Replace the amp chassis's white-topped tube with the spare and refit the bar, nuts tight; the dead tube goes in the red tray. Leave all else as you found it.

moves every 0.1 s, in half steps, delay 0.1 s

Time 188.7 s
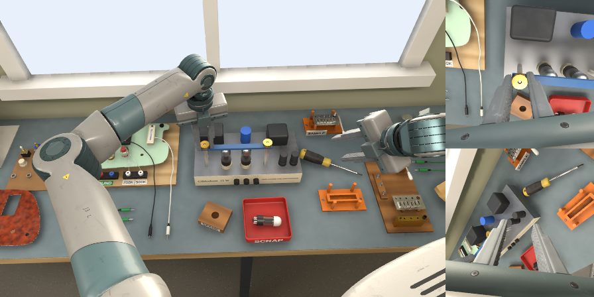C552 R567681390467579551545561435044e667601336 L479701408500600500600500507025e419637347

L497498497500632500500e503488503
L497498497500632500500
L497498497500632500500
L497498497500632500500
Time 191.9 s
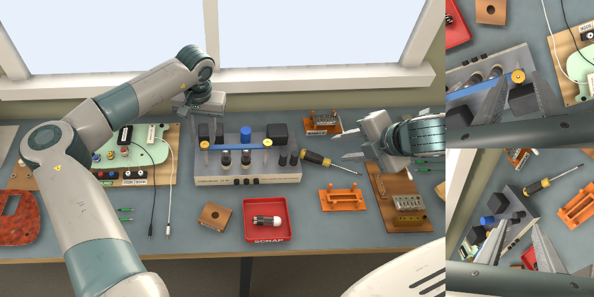C552 R567681390467579551545561435044e667601336 L476690407500600504401499516043e415627345

L411456455538486499500
L396476448543484497500
L392484447544484495500
L392486447544484493500
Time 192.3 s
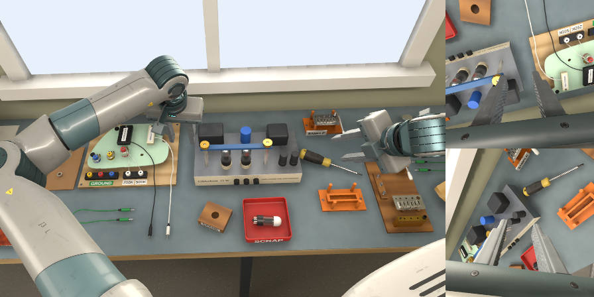C552 R566681390467579551545561435044e668601336 L460685400500596527400498507043e396626327

L394486447544484493500
L396484448544486493500
L402484449543486492500
L417484455535490494500
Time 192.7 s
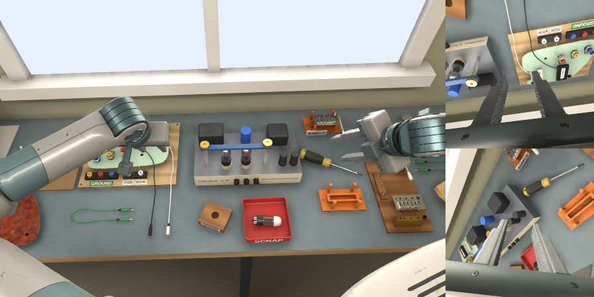C552 R566681390467579551545561435044e667601336 L443683392500586550400501498043e379628301

L435486463528492495500
L462492477517496496500
hold
L497498497
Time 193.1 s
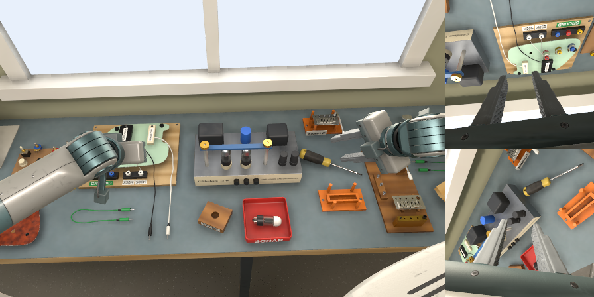C552 R566681389467579551545561435044e667601336 L434681387500579561400504495043e374628285

hold
hold
hold
L502496496
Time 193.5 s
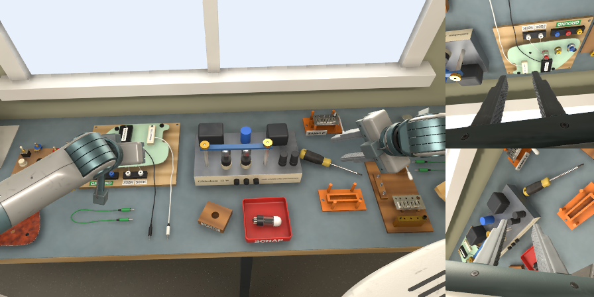C552 R566681390467579551545561435044e667601336 L434681387500579561400504495043e374628285

hold
hold
hold
hold
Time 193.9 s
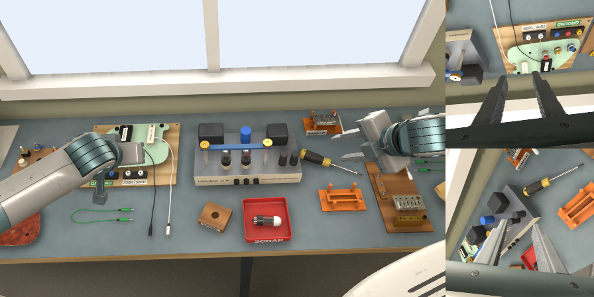C552 R566681390467579551545561435044e667601336 L434681387500579561400504495043e374628285

hold
hold
hold
hold
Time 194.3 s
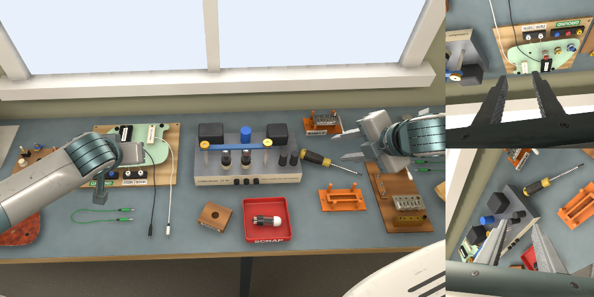C552 R566681390467579551545561435044e667601336 L434681387500579561400504495043e374628285

done
